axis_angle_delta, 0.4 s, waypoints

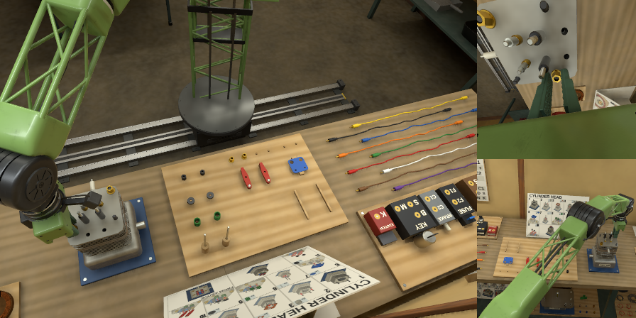R 1109 -334 193, 0 0 -100, 92 40 0, 17. Base. Camera 1339 -40 864, -53 9 -85, 4 100 9

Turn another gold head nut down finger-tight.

position: 0.0 0.0 0.0; rotation: -0.02 -0.10 -1.00 0.3; gripper: 0.0
base: 0.0 0.0 0.0
